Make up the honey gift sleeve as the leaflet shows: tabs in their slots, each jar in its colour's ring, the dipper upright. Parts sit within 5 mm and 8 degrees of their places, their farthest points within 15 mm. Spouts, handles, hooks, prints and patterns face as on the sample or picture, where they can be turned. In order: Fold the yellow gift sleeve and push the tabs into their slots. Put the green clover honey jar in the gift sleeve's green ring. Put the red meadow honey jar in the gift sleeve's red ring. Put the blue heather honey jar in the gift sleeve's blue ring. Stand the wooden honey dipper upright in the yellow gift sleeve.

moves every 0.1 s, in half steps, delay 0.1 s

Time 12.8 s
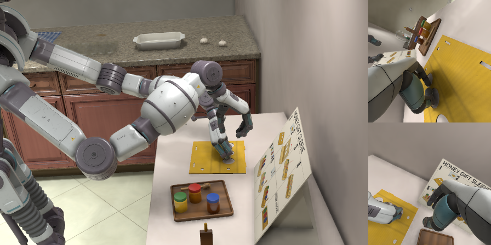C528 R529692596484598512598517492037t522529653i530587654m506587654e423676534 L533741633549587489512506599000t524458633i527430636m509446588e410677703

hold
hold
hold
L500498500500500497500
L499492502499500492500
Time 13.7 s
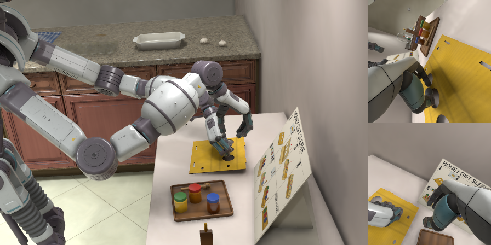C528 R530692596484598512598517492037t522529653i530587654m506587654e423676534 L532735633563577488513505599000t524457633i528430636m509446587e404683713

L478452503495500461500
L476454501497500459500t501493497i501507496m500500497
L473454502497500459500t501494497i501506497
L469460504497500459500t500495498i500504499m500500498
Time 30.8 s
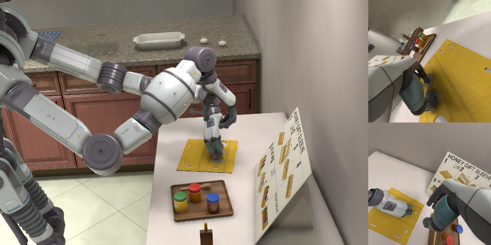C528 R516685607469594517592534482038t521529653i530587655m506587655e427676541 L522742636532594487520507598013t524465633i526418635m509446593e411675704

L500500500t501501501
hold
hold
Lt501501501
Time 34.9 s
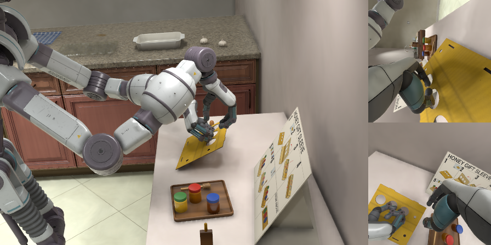C528 R516685607469594517592534482038t521529653i530587655m506587655e427676541 L514718638581555478523504597001t524458634i527429636m509444580e384696733

L467470507492500465500
L472478506492500471500
L478484505496500476500
L488492503497500485500
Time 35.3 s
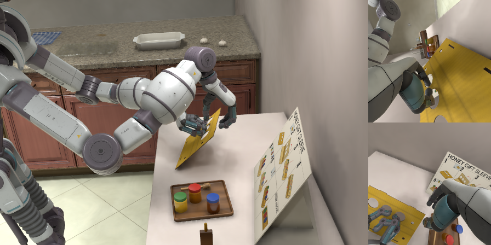C528 R516685607469594517592534482038t521529653i530587655m506587655e427676541 L509712639590537476524504597001t524458634i527429636m509444580e374703737

hold
L500502500
hold
hold
R495520509t501502500i500499500m500498500
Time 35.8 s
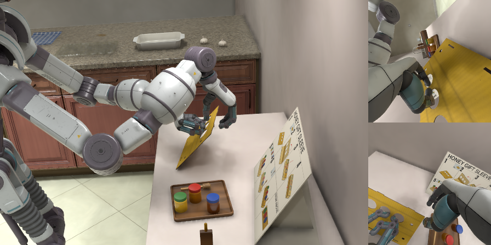C528 R516686607469594517592534482038t521529653i530587655m506587655e427676541 L508712639591534476524504597001t524458634i527429636m509444580e373704738

R492540519t501503500i500497500
R489552524t500501500i500499500m500499500
R490546523t500506499i500496499m500499499
R489542517t500501500i500497500m500499500
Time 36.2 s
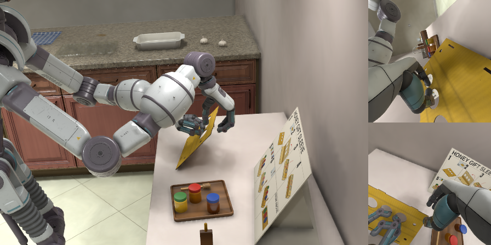C528 R515693610469594516592534482034t521531653i530585655m506586654e424681542 L508712639591534476524504597001t524458634i527429636m509444580e373704738

R487542513t500502500i500498500
R487538507t501507499i500495499m500497500
R488536506t500500501i500500499m500499500
R492524504t500501500i500499500m500499500
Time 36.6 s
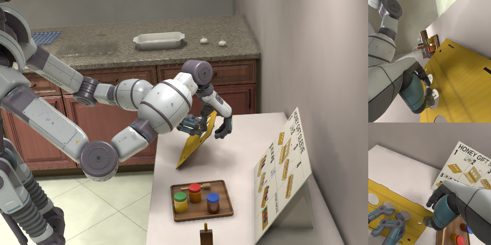C528 R512701613469594517592534482025t522536653i530580654m506583654e421685542 L508712639591534476525504597001t524458634i527429636m509444580e373704738

Rt499497501i500503501m500499501
Rt500499500m500499500
Rt500501500i500499500
Rt500505500i500495500m500496500
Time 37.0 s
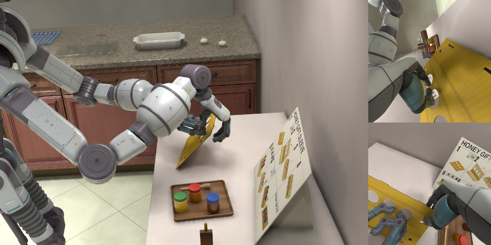C528 R512703613469594517592534482028t521534653i530582655m506582655e421685542 L508712639591534476524504597001t524458634i527429636m509444580e373703738

Rt500506500m500495500
Rt500505500i500495500m500495500
Rt500505500i500495500m500495500
Rt500505500i500495500m500495500
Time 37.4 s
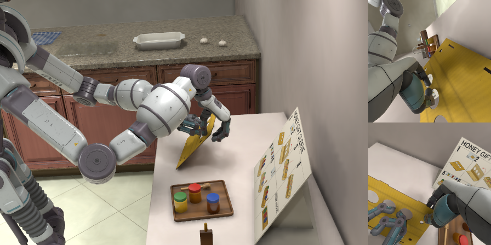C528 R512703613469594517592534482017t522540653i530576655m506577655e421685542 L508712639591534476524504597001t524458634i527429636m509444580e373704738

Rt500505500i500495500m500495500
Rt500505500i500494500m500495500
Rt500505500i500494500m500495500 Li503512493m500500499
Rt499505500i500494500m500495500
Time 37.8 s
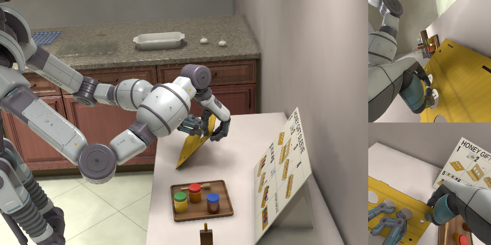C528 R512703613469594517592534482005t522546654i530570655m506571655e421685542 L508712639591534476524504597000t524458633i527429636m509444580e373704738

Rt499500500i500499500m500495500
Rt500505498i500496498m500499499
Rt501513496i500492497m500498498
Rt502520493i499488495m500496497 L500500500
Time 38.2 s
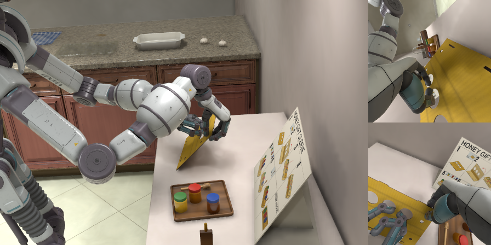C528 R511703613469594517592534482001t521546654i530567655m506568655e421685542 L508712639591534476524504597001t525458634i529429637m509444579e373704737

Rt502520492i499487495m500495497
Rt502519493m500494497
Ri500487495
R501500498500498500500
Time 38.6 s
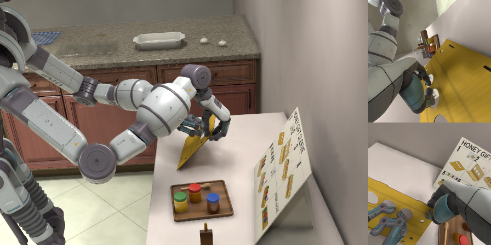C528 R511703613469593517592534482000t521548653i530567655m505568654e421685542 L508712639591534476524504597001t525458634i529429637m509444579e373704737

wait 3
Lt500495498i500507496
Lt500501500i500501500
Li500499500
hold
Lt500502500i500498500
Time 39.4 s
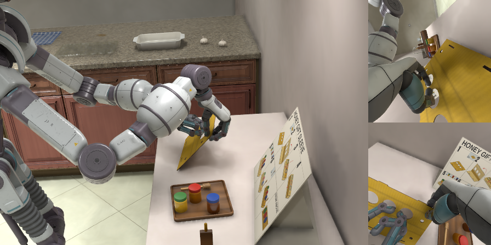C528 R512703613468593516592534483000t522548653i530567655m505568654e421685542 L508712639591534476524504597002t525458634i529428637m509444579e373704737

Lt500502500i500498500
Lt500505500i500495500m500500501
Lt500506500i499492499m500501506
Lt499504500i498494499m500502509
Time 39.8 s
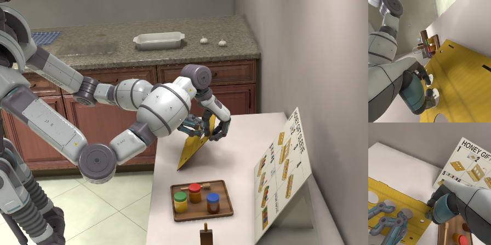C528 R512703613468593516592534483000t522548653i530567655m505568654e421685542 L508712639591534476524504597009t525463633i528423637m509445581e373704738

Lt499501500i498497499m500502509
Lm500500507
Lt500499500m500499505
L497498500t500501500i499498500
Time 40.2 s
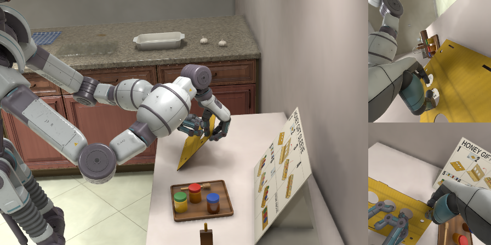C528 R512703613468593516592534483000t522548653i530567655m505568654e421685542 L508712639591534476524504597011t524464633i526420636m509446591e373704738

L490496503
L483494505t500503500i499497500
L477492507t500503500
R504502501501500496500 L477494510500500503500t500503500i500498499
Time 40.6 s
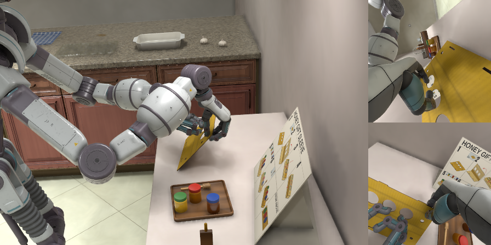C528 R512703613468593516592534483000t522548653i530567655m505568654e421685542 L505711640591534476524504597015t524466633i525417636m509445592e371704739

R513508500499500489500 L484502510501498506500t500505500i499495499
R521516496496498479500 L493510512502498507500t500508501i499492499
R525522497494496475500 L497514513503496510500t500510503i498490503
R528528497495496471500 L498516516504496511500t498511509i498492508
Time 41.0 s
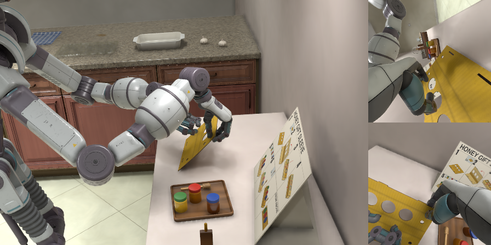C528 R516706612479597514596523483000t522548653i530567655m505568654e419687540 L503712643590538478523504597027t524474635i525409636m509445592e370704742

R528534497495496468500 L496518518503494512500t496510513i497490514
R528540497496496463500 L494524521504494514500t498509515i498490516
R527544498495496461500 L494524521504494514500t500510511i499493510
R527548498495496461500i499485494 L495528522504494514500t502509506i500492505
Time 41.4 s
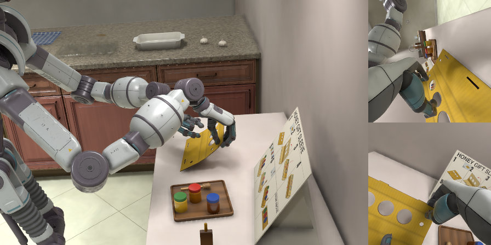C528 R522713612501599510599501486000t522548653i530568655m505568654e413691537 L502717647587547482518503598047t521488651i521395654m509445592e369703743

R524552499495496461500 L495530522503494515500t502506502
R523554500495496458500e452532480 L495534522503492515500t500504500i500496500
R519556502496496456500 L494534521503492515500
R514554501497494459500 L494536521503494515500
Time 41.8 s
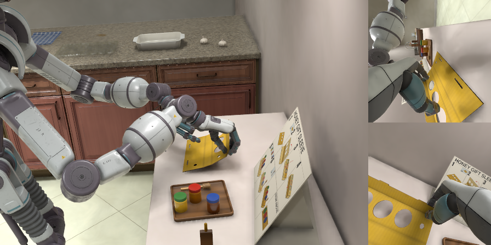C528 R528722612526596507596475489000t522549653i530568655m505568655e404697534 L500724651582556488513503599056t522494653i521390655m509445592e368703744

R512554502498494460500 L494536521504494514500
R509552502497496462500 L497534520504494514500
R506554502497496465500 L496536518504494514500
R505546504498496468500 L498530516504496511500
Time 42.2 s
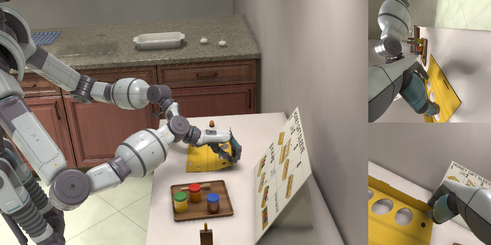C528 R531732612547588507588454493000t522552652i530570656m505570655e395704535 L499731656577563492509501600057t522495653i521390654m509445592e368703744

R503542502498498470500t501514495m501491495e458538518 L497526513503496510500
R502532501499500479500e469528516 L497520510
R500518500e481518511 L498510506500498503500
R501510498 L500502503
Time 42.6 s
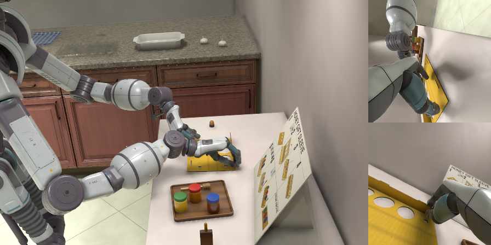C528 R532736613558581507581442494000t522552652i530570656m505570655e390709537 L498735658574567494507500600057t522495653i521390654m509445592e367703744

hold
R501510498498500499500t501512496i499482493m501490495
hold
hold
L503498500
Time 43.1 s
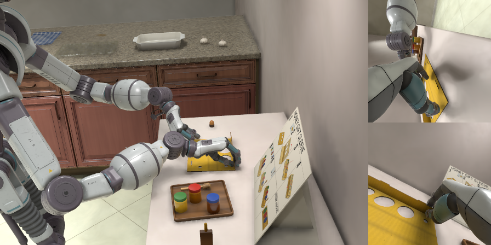C528 R532736613559581507581442495000t523553652i531570656m505570655e389710537 L498735658574567495507500600057t522495653i521390654m509445592e367704744

hold
Rt500511496
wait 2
L507506491500496500500
L511514483500492500500
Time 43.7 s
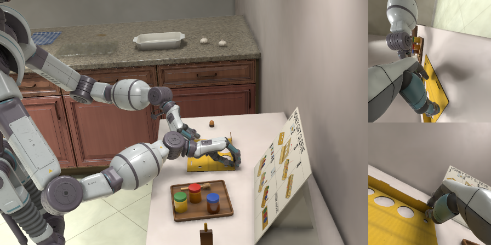C528 R532736613559581507581441494000t523553652i531570656m505570655e389710537 L498735658574567495507500600057t522495653i521390654m509445592e368704744

Ri498481493m501489495 L509522482
R502504497 L505522491
R494472498501500493500t499510497i498480492 L501522498
R481438498503498487500 L499526502t502499500
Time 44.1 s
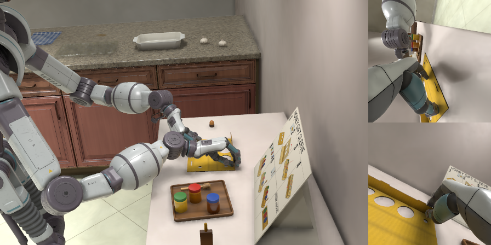C528 R532736612559581507581441495000t522552652i529570656m505569655e389710537 L500738655575567497503500600057t519496653i521390654m509445592e368705741

R457426499502498481500e463506473 L502528501t504498501
R439440500500500477500t501514495i501483493m501492495e445516476 L502530501t506498501
R426464503501500473500e423532488 L502534501t508498501i503501501
R424482506501500470500e412542499 L503534502t510497501
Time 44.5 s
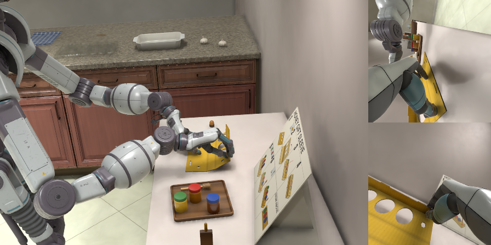C528 R523722612569572507572431495000t521550653i529568655m506567654e379712532 L499739655576565496504501600060t515496652i519388654m509445592e367706741

R424504509500500474500 L503534502t512496501i504503501
R427522508499500479500t502517494i500485494m500494498 Lt513496501
R437534506 Lt515496502i505504502
R449538503501500496500 Lt516495502i505505502
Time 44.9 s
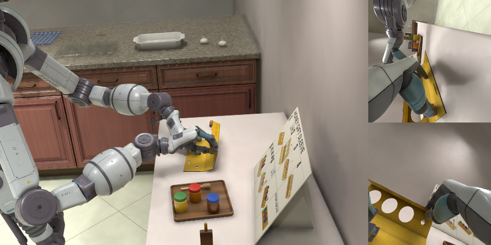C528 R508721613581559507559419495000t521550653i530569655m506569654e362719534 L499739655576565496504502600059t514496652i519387654m509445592e367706741

R469532501e467506494 Lt518495502
R486526499e482500494 Lt511494501i504507501
R497518498e492498494 Lt508488501i503514501m500500497
R500512497e494500495 Lt508481500i504521500m500501496
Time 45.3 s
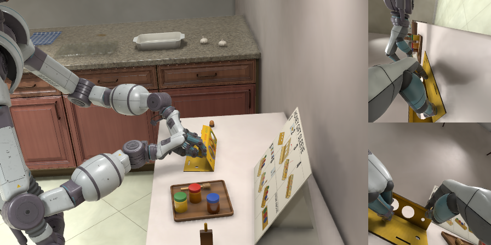C528 R501724614582557508557418495000t522550653i530569655m506570654e357720533 L499739655576565496504502600059t514495653i519387654m509445592e367706741

R495500496 Lt508479500i504521500
R492488497 Lt508480500m500500496
R485482496500500503500 Lm500500496
R478484495 L506534505t508488501i503516501m500500496
